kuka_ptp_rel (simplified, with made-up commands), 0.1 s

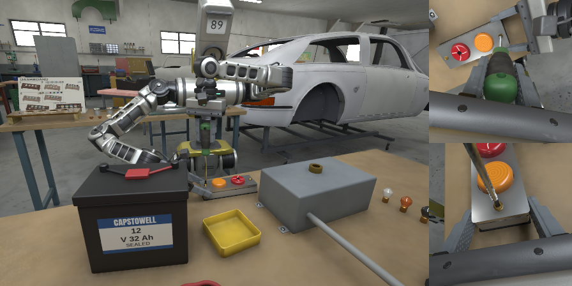R joints 40 49 -54 98 -69 61 -69, 416 -92 27, -5 84 -54, 100 7 0, 71. L joints 104 -3 -87 75 -77 96 47, 414 -87 206, 1 0 -100, -53 -85 -1, 34. Torso joints 476. Base. Camera 1065 -221 426, -91 23 -34, 23 97 2

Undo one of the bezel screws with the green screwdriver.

R: GRIP(60.0)
L: PTP_REL {A1 0.52, A2 -0.03, A3 -0.68, A4 -0.06, A5 0.72, A6 -0.48, A7 11.86}
L: GRIP(1.3)
